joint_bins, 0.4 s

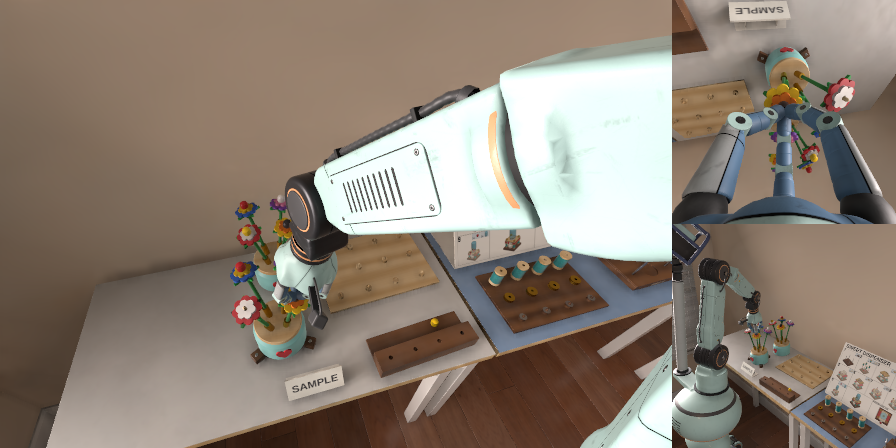R joints -22 -2 126 5 34 -40, 357 168 1055, 20 19 -96, 52 81 26, 2, tips 0 -8 147, 8 5 147, -8 5 147. Torso joints 281. Base. Head -16 46. Camera 48 186 1533, 67 -19 -72, -28 -96 0

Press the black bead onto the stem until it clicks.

128 126 128 128 130 128 41 128 137 121 117 122 117 140 122 117 128 128 128 128 128 128
